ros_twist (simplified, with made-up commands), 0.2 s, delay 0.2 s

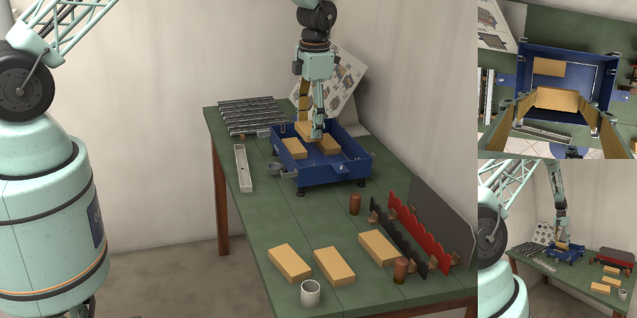R 766 313 155, -2 -2 -100, 6 -100 2, 109. Base. Camera 337 -987 795, 13 86 -49, 99 -17 -3

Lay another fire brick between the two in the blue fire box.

twist: {linear: {x: 0.012, y: 0.015, z: -0.098}, angular: {x: 0.00, y: -0.01, z: -0.01}}
gripper: {position: 0.100}
cmd_vel: {linear: {x: 0.000, y: 0.000}, angular: {z: 0.00}}
